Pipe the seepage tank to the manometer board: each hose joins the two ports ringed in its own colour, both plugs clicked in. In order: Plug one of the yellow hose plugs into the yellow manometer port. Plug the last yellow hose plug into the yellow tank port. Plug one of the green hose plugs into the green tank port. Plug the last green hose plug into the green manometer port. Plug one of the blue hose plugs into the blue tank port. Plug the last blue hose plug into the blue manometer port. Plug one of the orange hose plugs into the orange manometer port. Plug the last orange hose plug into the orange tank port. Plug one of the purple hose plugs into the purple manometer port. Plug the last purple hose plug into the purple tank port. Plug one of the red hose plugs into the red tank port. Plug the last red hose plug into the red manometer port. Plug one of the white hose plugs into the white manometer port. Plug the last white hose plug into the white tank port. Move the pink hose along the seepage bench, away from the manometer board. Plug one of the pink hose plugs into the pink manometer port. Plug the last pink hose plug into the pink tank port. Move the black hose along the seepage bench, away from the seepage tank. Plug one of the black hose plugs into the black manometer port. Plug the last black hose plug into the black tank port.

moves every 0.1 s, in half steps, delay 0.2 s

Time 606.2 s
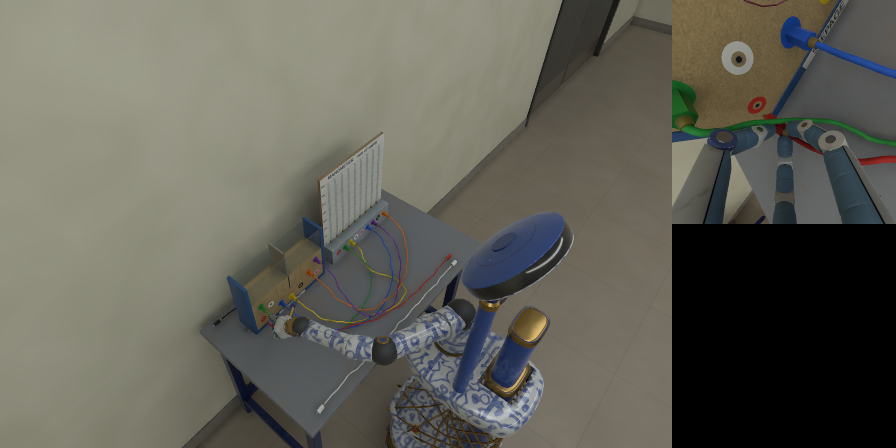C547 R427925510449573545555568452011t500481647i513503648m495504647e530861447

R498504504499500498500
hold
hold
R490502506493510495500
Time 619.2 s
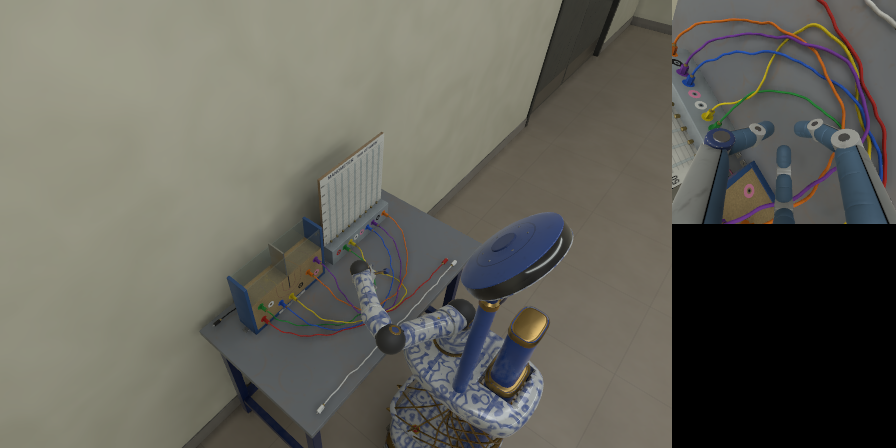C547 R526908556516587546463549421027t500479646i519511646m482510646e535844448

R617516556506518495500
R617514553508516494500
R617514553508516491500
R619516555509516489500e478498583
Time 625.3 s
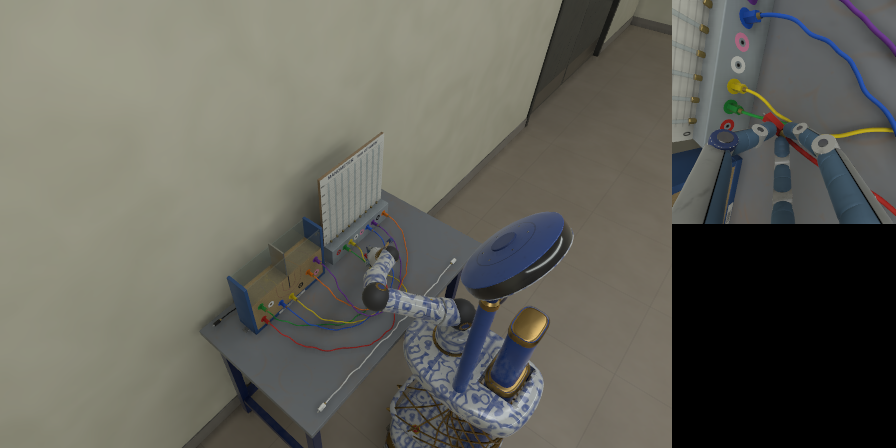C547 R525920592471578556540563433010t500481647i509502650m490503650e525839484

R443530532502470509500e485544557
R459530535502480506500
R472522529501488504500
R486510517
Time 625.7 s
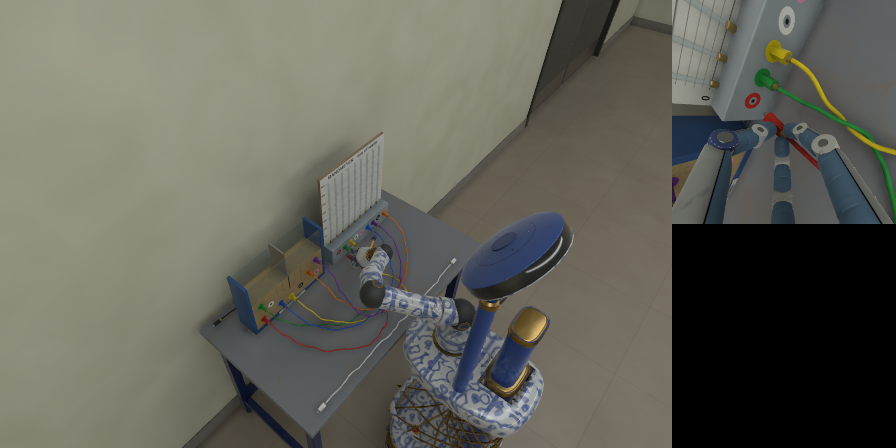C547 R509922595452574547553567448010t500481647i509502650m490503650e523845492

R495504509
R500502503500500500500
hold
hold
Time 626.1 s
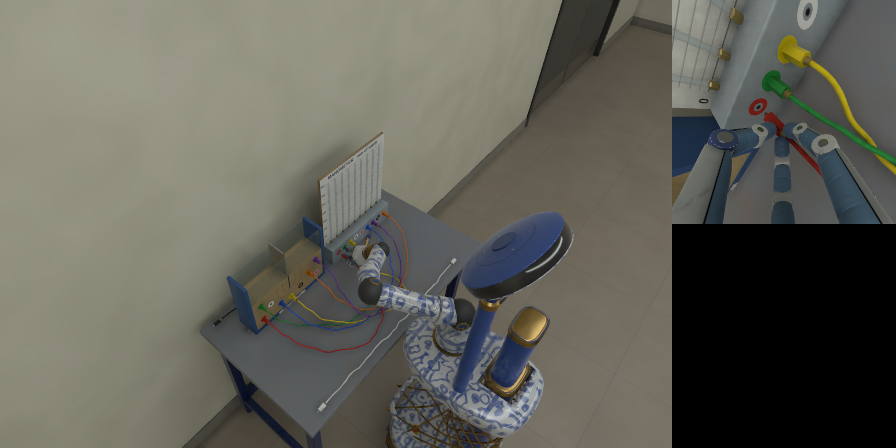C547 R504925599449573545555568452010t500481647i509502650m490503650e522849497

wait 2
R495496504500502500500
R488494507
R488494507
R492498506
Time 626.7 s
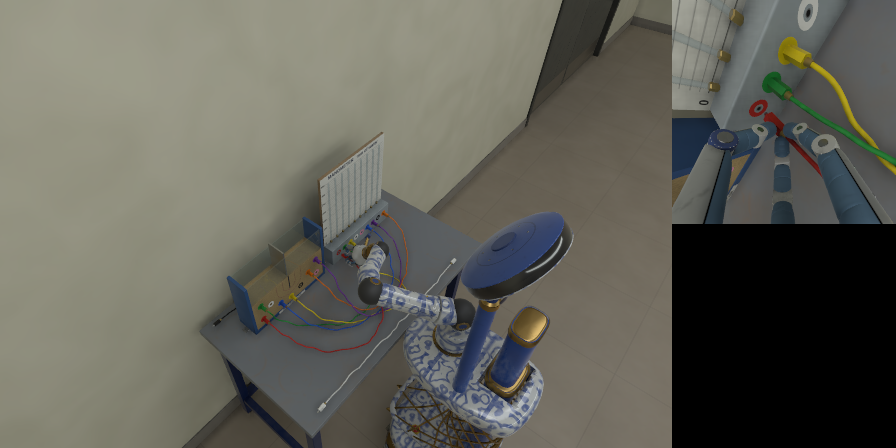C547 R504925600449573545555568451010t500481647i509502650m490503650e522849497

R494500505
R492500506
R492498506
R492500506501500502500
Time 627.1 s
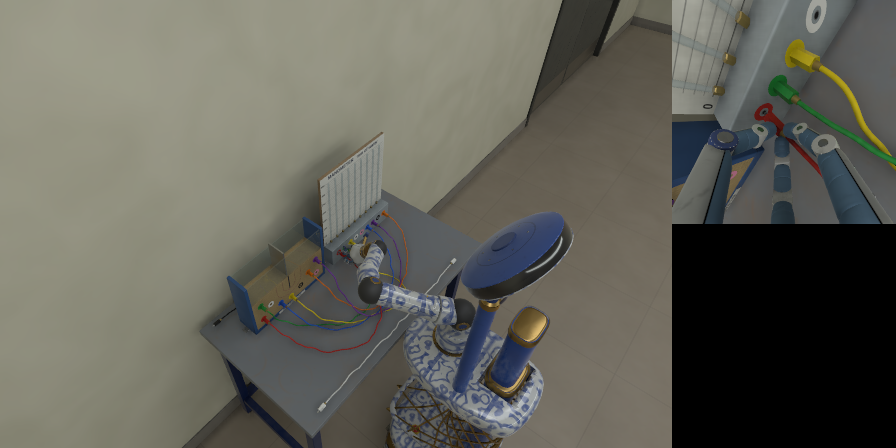C547 R502925601449573545555568451010t500481647i509502650m490503650e522849498

R495502504509500511500
R497502503518500521500
R498502501522500526500
R498502501523500528500
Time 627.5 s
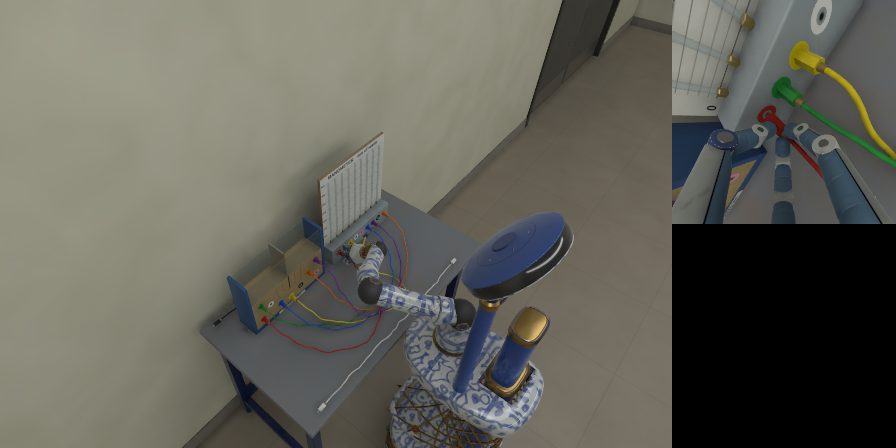C547 R501925602444566550549575455010t500481647i509504650m491504650e521851497

R498504501525500526500
R498504504525500526500
R497504503524500529500
R498504504523500528500
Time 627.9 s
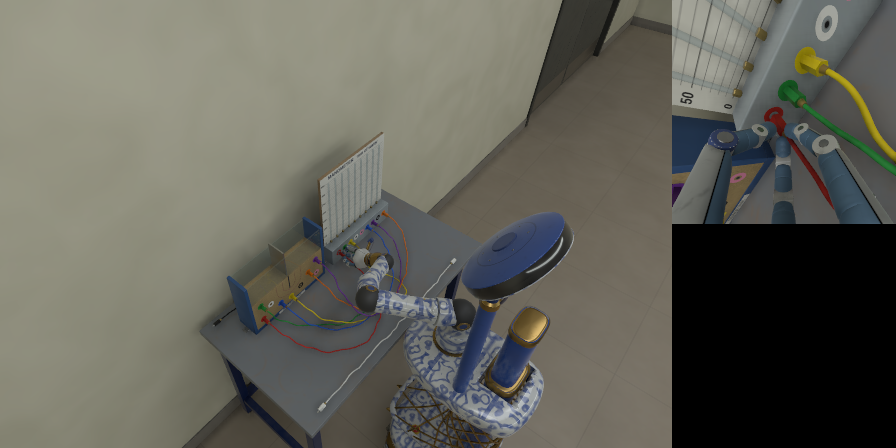C547 R501925601435549558536587467010t500481647i509504650m491504650e520858495

R498502504517500517500
R495500504508500509500
R495500504504500505500
hold
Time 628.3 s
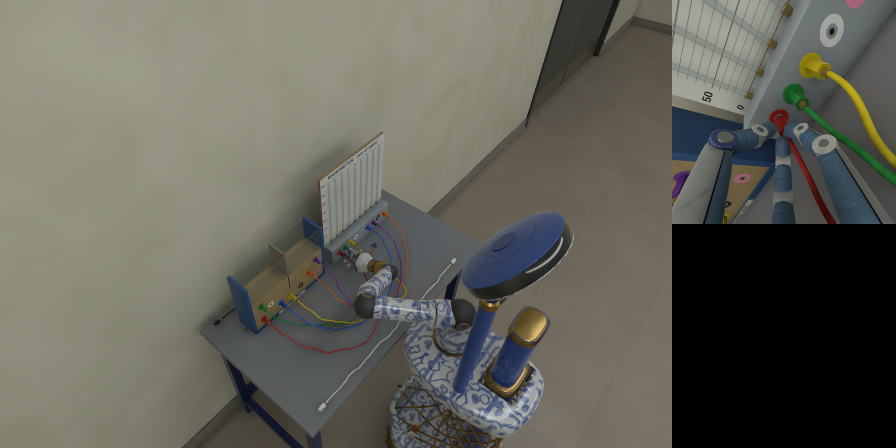C547 R502925602429531563522595479010t500481647i509503650m491504650e518868495

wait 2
R493500504
R491500505
R488500507
R485500513
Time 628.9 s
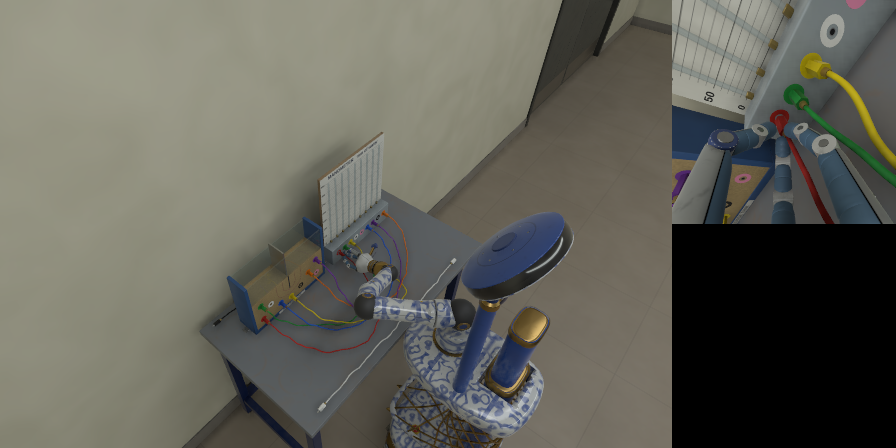C547 R501925602429530564522595480010t500481647i510503650m491504650e518869495

R482500515
R480500517
R482502515
R482500515
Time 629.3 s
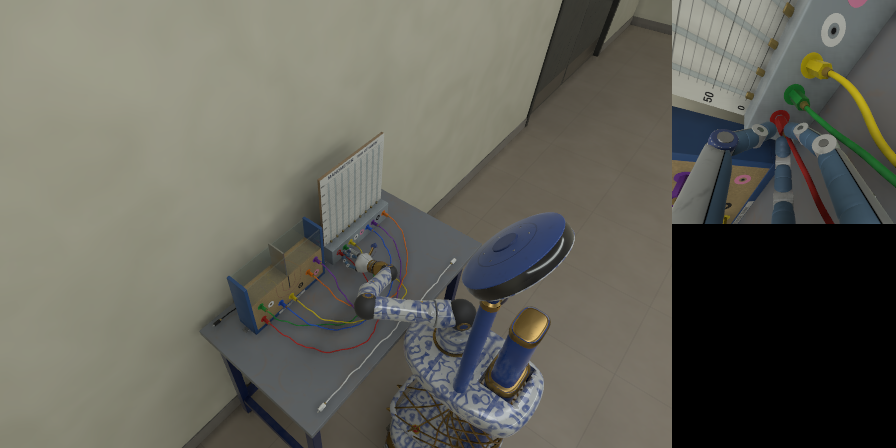C547 R501925602429530564522595480010t500481647i509503650m491504649e518869495

R480500517
R482500515
R488500510
R493500504
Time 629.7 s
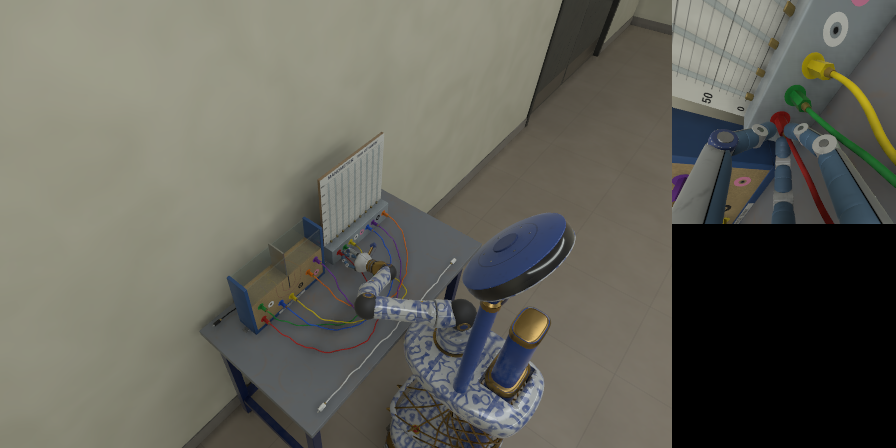C547 R500925603429530564522595480010t500481647i509504650m490504649e518869496

R496500501
R498500501
hold
hold
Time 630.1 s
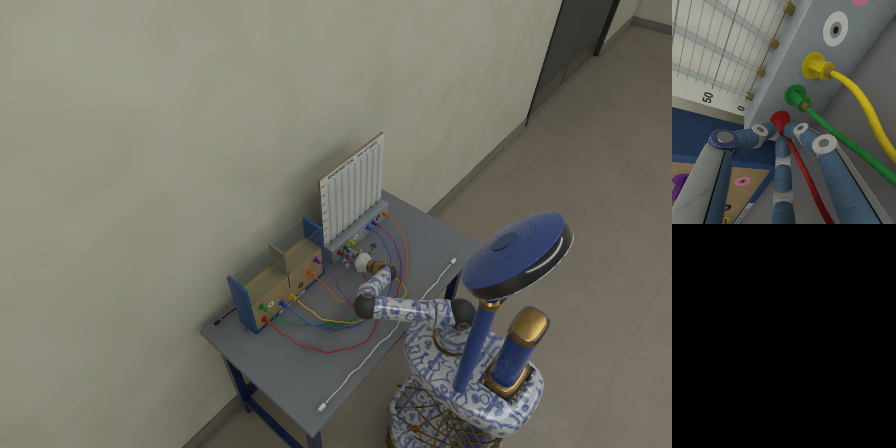C547 R500925602429530564522595480010t500481647i509503650m491504649e518869495

R514492488t500502500i505506496m495505496
R531484474t500497500i511510495m489509495
R550470466500504497500i513511495m487510496
R564458467502508490500i508505499m492505500
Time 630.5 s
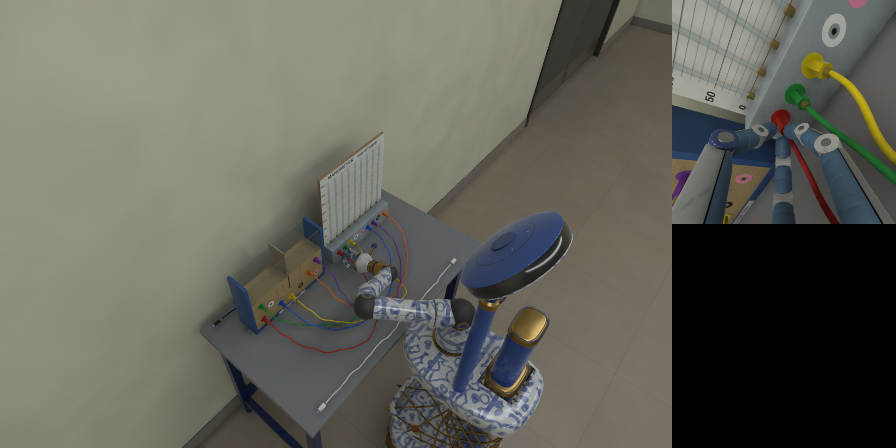C547 R502924601429530564522596480010t500482647i510505647m491505647e518869495

R580468483503520479500i502500502m498501502
R587486501502530467500m501499502
R584494513496536461500
R578498518494538461500
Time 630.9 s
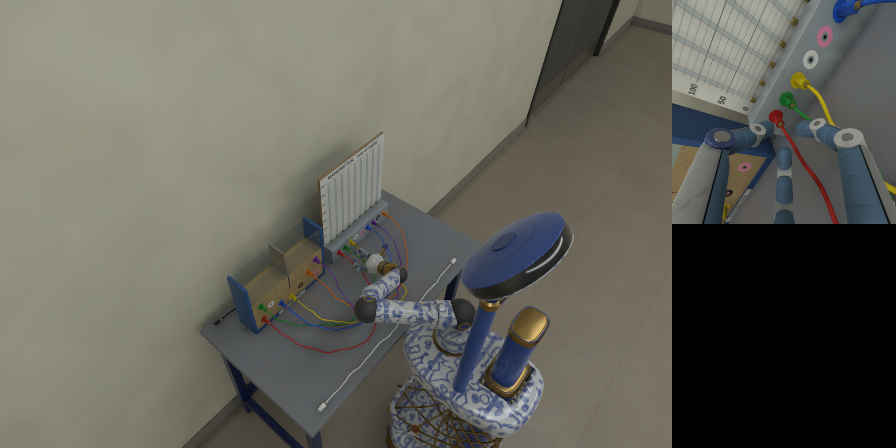C547 R517918596439536571530593478029t500479647i520512646m480512646e518863488

R569498520489538462500
R566496523483540464500
R568496522480542470500
R571494519479544478500
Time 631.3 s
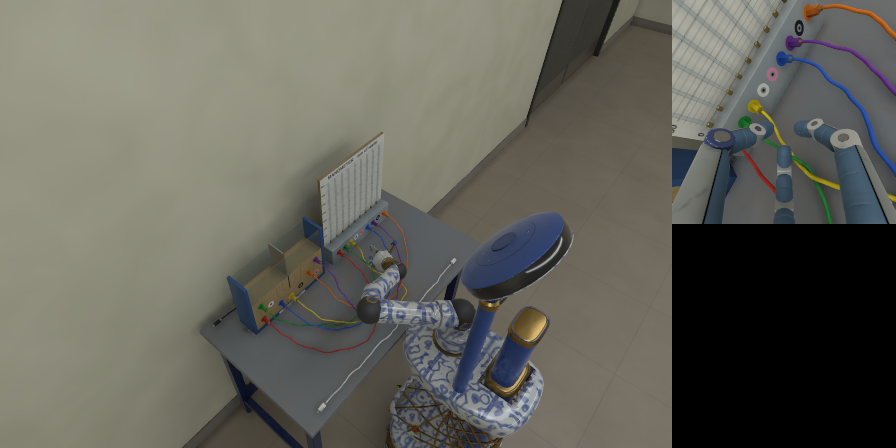C547 R534919599471553579546581462027t500478647i519511647m482511647e520855482

R571494516480548491500
R571496514481550503500
R571496511481550508500
R570496506481550511500
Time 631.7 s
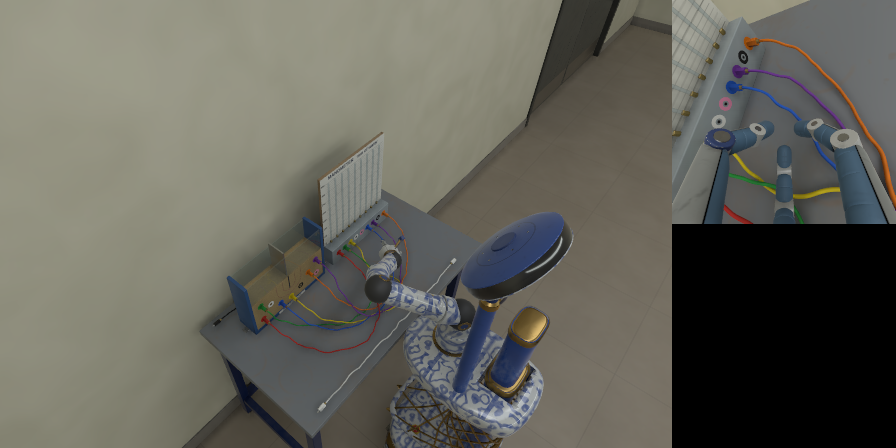C547 R550919603503567574537568437027t500478647i519511647m482511647e528834489

R578494503486550514500
R590494495492550515500
R607498481497550515500
R619500471504550517500
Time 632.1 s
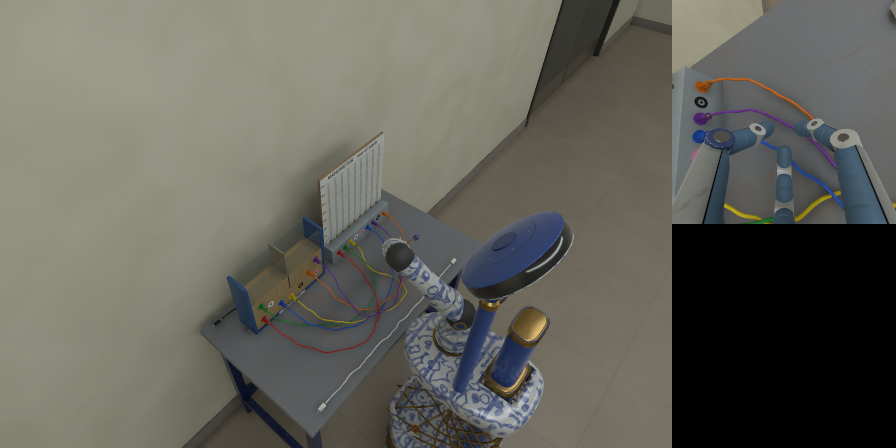C547 R566918604521576562505562422027t500478647i519511647m482511647e545814507

R621500467508548516500
R619502468509548514500
R609510474511540509500
R597518482509532505500
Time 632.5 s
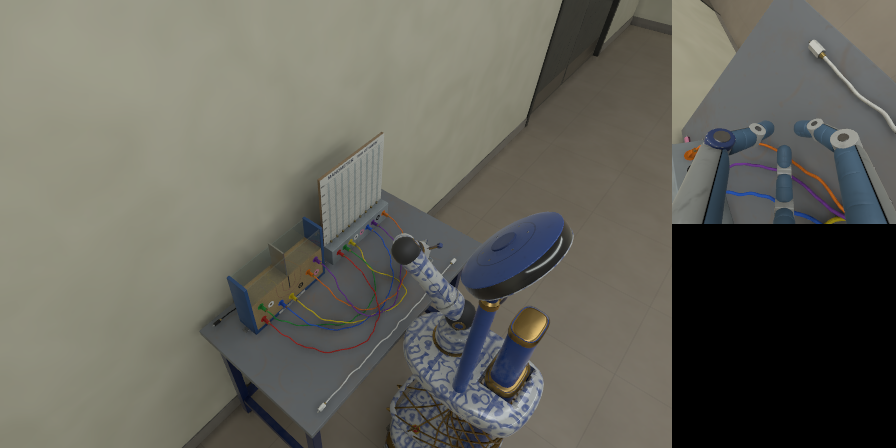C547 R591918597532577554470563428027t500478647i519511647m482511647e551810511

R582526489507522499500
R568530498506516498500
R549532503503510497500
R534528506502506499500
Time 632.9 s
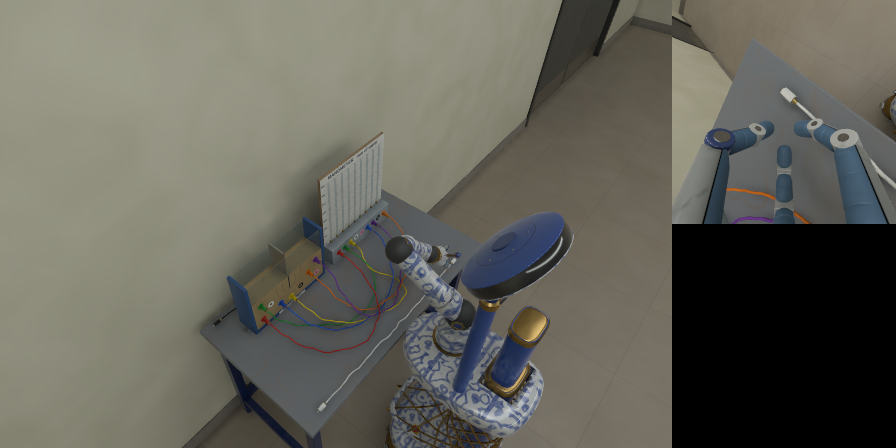C547 R613924594542575551453566442027t500478647i519511647m482511647e544821520

R518518506
R508506504
hold
hold
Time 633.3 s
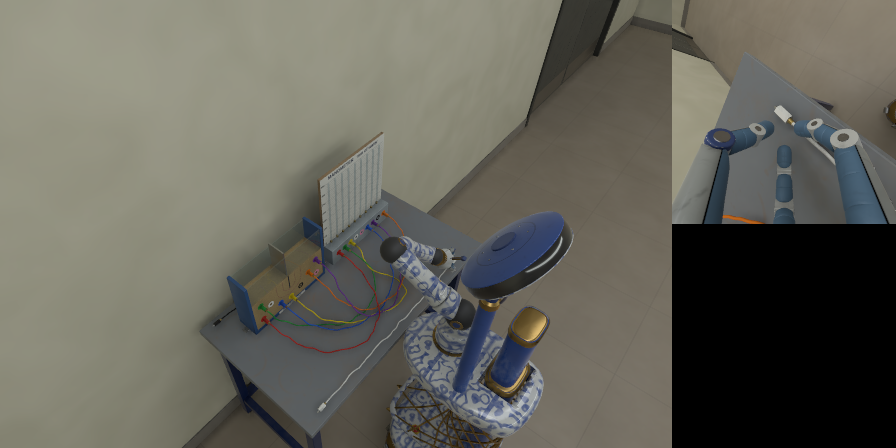C547 R618928595544574551451567444027t500478647i519511647m482511647e542827525

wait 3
R509518514
R519534526
R520544527
R515542518
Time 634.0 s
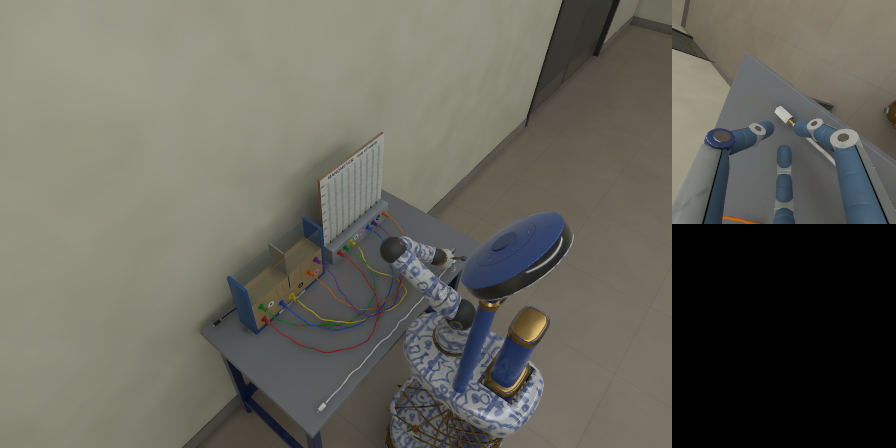C547 R619930596544574551452567444027t500478647i519511647m482511647e542831530

R508536509
R503526503
R502516499
hold
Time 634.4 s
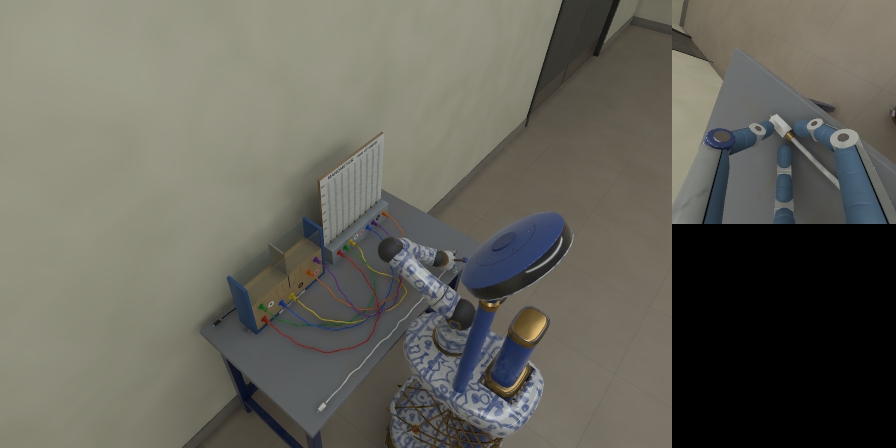C547 R622938600544574551452567444027t500478647i519511647m482511646e541839535

Ri501505502m499505502
Ri502507502m498507502
Rt500502500i489498501m511498501
Ri483496497m517496497
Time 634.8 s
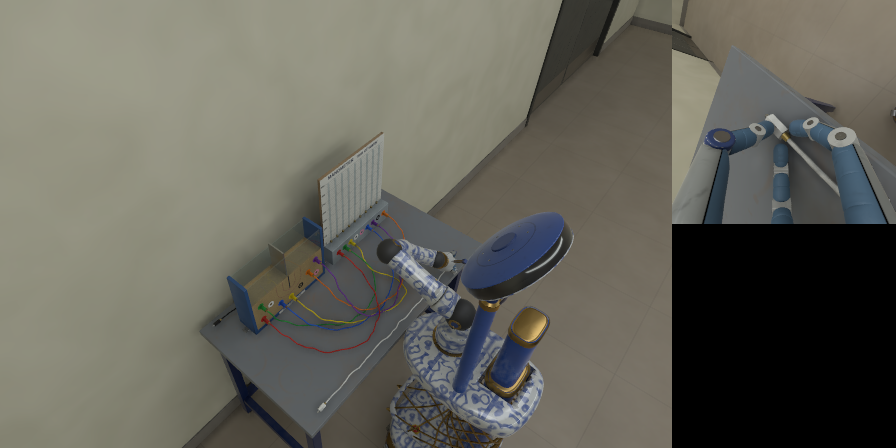C547 R622939600544574551452567444023t500478647i517505645m483506645e541841536

Rt500502500i485497497m515497497
R501502502i493502500m507502500
Rt500503500i494503500m506504500
Rt500504499
Rt500504499m505504500
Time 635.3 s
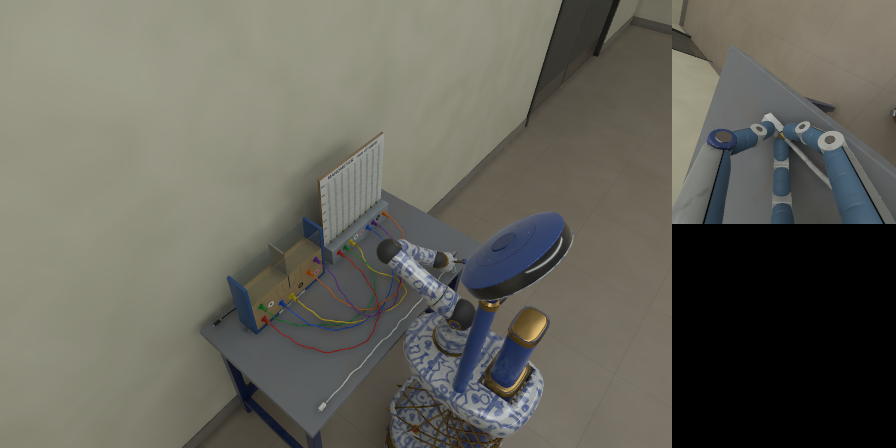C547 R622939600544574551452567444011t500480647i510502646m490502646e541841536

hold
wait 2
R497484503498496501500
R490464503496492501500
R474448506492480499500t500497500i493500497m506501498
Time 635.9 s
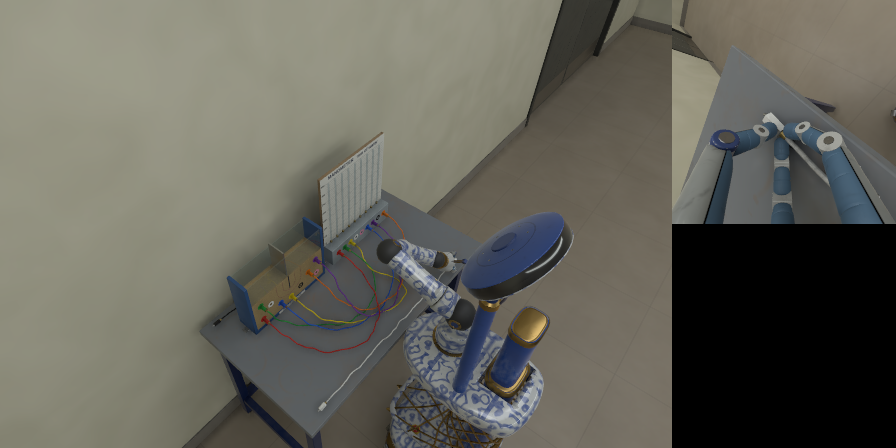C547 R622939600543574551452567443010t500483647i510503647m490503647e540841536

R455444509487468497500i490497496m510498497
R439452512485462497500i488496496m512497496
R429466512485460497500i486496496m513497496
R419478513486458493500i485496495m514497495
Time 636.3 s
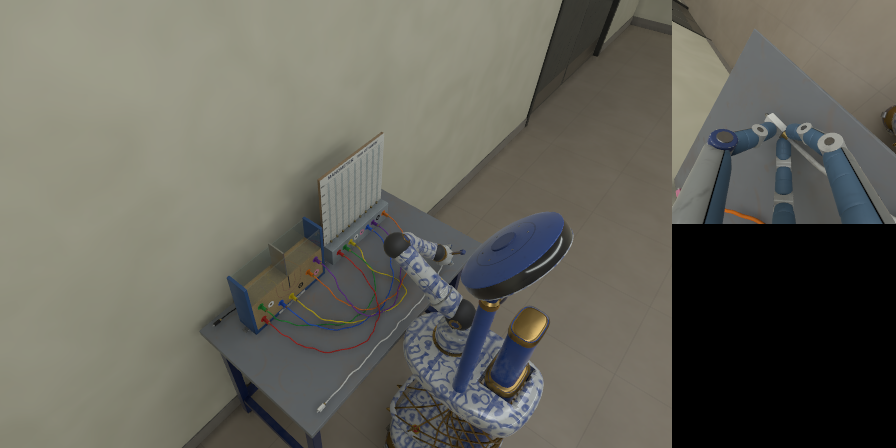C547 R614929601535578552463563431012t500481646i510505648m490505648e546827531

R412486513488458492500m515497494
R408490514491458492500
R406490516494458492500
R398490515499458496500
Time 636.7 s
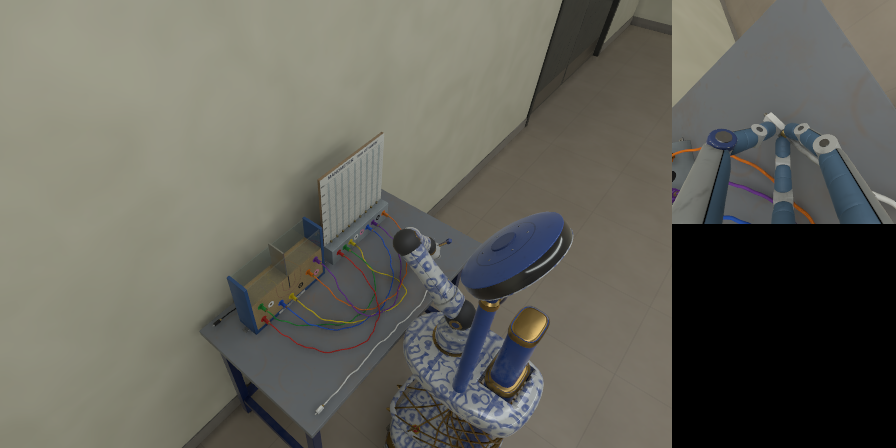C547 R596924604523581553490557418011t500481646i509504650m490504650e553815524

R392490514504456499500e463514468
R391490516511456501500e445530462
R393490516513458503500e444536464
R399490516509458508500
